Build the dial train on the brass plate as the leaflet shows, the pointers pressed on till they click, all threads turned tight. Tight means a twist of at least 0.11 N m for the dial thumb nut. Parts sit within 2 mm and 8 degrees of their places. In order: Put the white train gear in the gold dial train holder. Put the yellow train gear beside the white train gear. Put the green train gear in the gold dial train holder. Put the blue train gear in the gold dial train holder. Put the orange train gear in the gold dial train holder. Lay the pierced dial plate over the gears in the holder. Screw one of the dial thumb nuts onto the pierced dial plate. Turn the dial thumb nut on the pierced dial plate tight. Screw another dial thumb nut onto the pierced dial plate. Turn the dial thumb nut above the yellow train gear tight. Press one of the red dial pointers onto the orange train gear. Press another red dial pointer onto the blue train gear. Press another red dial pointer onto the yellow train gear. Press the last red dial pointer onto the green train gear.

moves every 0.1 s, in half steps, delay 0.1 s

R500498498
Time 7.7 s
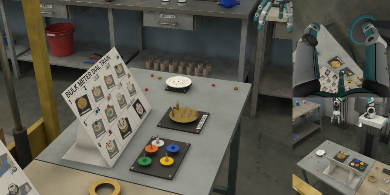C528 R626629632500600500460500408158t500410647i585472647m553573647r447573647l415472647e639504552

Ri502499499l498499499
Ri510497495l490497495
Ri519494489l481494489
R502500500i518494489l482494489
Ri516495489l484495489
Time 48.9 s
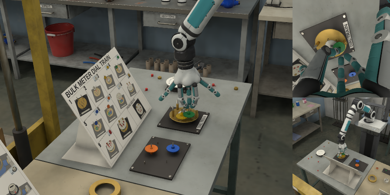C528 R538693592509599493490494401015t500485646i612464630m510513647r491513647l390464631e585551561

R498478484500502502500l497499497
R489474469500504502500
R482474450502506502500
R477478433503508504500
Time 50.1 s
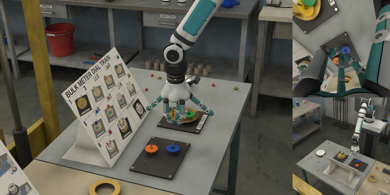C528 R522687549501600500472500404015t500485646i613463629m509513647r491513647l388464630e581543536

R487516455501504504500
R492516475500502502500
R498512490
R502506498
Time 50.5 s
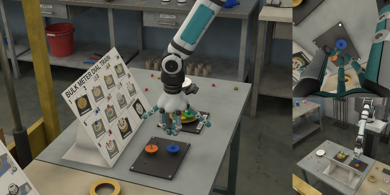C528 R519691542500600501470501405015t500485646i613463629m509513647r491513647l388464630e578545532

hold
hold
R502498502
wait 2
R502514502
R501528504
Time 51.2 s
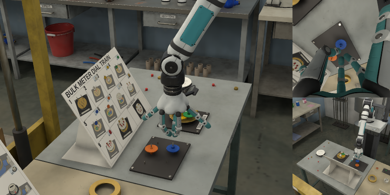C528 R519691542500600500470500405015t500485646i613463629m509513647r491513647l388464630e577546533

R501538504
R502540502
R504536501
R502526502
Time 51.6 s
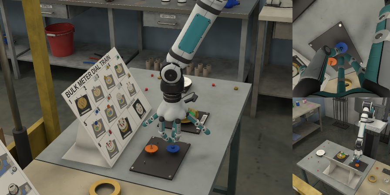C528 R519700543500600500470500405015t500485646i613463629m509513647r491513647l388464630e573552534

R502516502
R502508502
hold
R502500500
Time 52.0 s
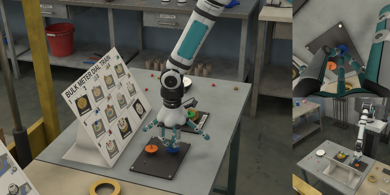C528 R519703543500600500470500405015t500485646i613463629m509513647r491513647l388464630e571554534

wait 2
Rt500501500m499498500r501498500l499500499
Rt500505500m497495500r503496500
Rr503495500
Rt500505500m496495499r503495499l498499498
